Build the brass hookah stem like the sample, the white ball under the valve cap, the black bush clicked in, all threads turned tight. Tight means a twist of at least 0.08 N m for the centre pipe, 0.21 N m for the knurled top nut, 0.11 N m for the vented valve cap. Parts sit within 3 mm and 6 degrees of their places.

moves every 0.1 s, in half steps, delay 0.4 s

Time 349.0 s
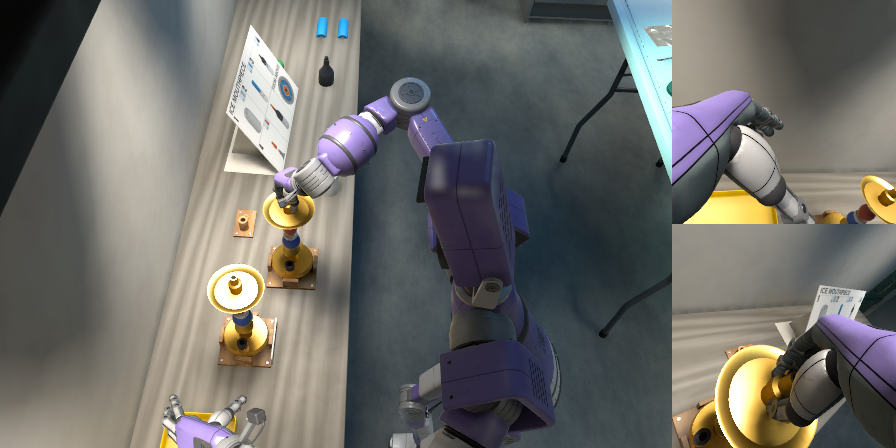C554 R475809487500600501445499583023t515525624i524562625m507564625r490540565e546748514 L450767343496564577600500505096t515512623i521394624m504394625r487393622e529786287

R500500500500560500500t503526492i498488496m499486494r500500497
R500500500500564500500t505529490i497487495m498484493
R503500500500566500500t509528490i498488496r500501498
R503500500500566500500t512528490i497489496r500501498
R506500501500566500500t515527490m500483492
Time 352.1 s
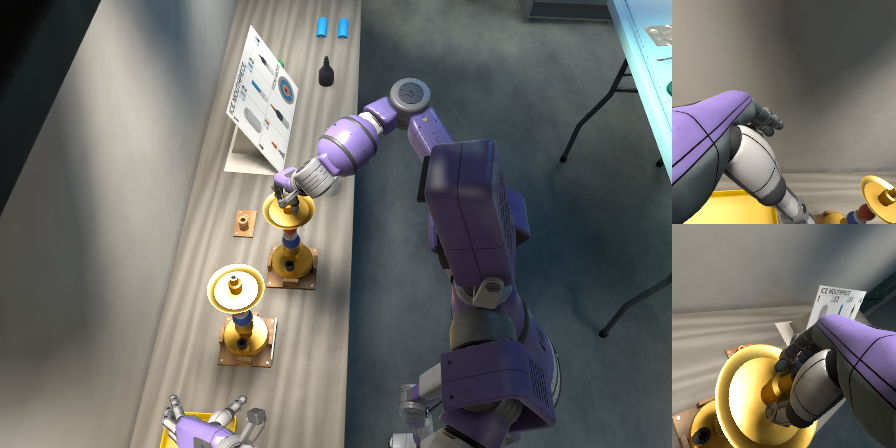C554 R475809487500600501445499583036t514521624i524572625m506573625r490541566e546748514 L450767343496564577600500505096t515512623i521394624m504394625r487393622e529786287

Rt500499500i500495500m500495500
Rt500499500i500495500m500495500
Ri500495500m500495500
Ri500495500m500495500
Rt501506499i499498499m500498499
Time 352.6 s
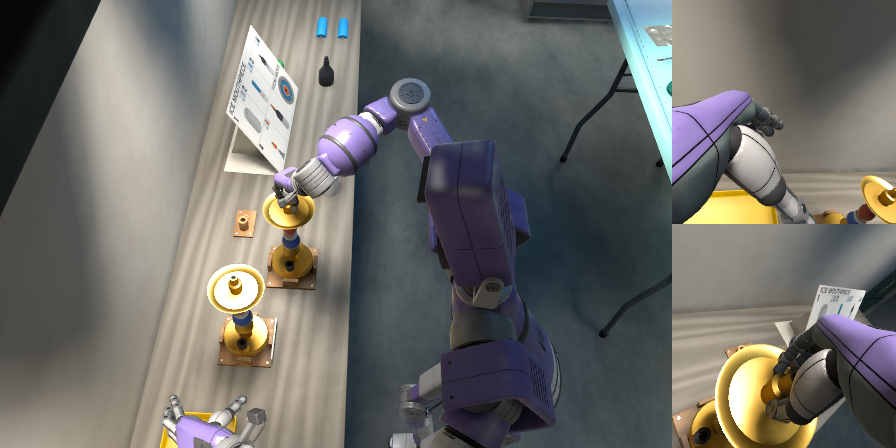C554 R476809487500600501445499584027t515525625i524567625m506567625r490541566e546748514 L450767343496564577600500505096t515512623i521394624m504394625r487393622e529786287

Rt502519496i498494498m500494497r500500498
Rt503529490i498489495m499489494r500500497
Rt503532488i498485495m499486493
Rt504532488i498484494m499485493r500500497
Rm500485493r500500497
hold
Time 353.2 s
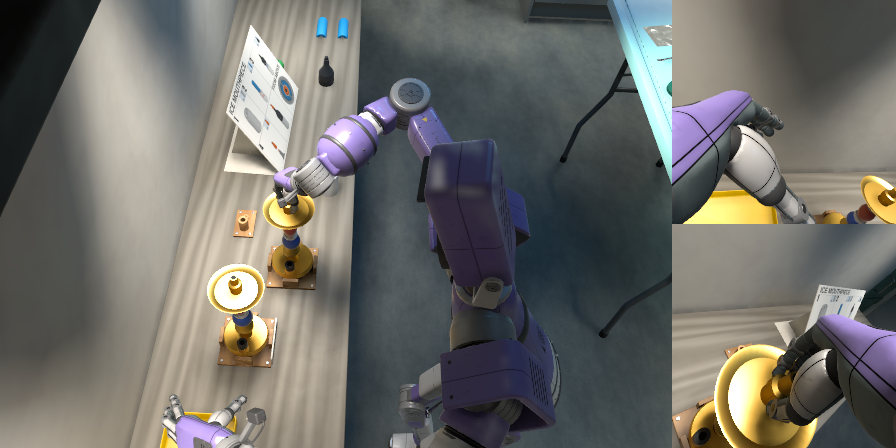C554 R476809487500600501445499584022t515525625i524563625m506562625r490541565e546748514 L450767343496564577600500505096t515512623i521394624m504394625r487393622e529786287

R500500500500520500500t504529490i497485495m500486494r500500497
R500500500500544500500t503522493i497488496m500489495
R498500501500560500500t504524492r500501497
R500500500501566502500t507527491i497487496m499486494
R503500500501564502500t509530489i497487495m498484493r500501498
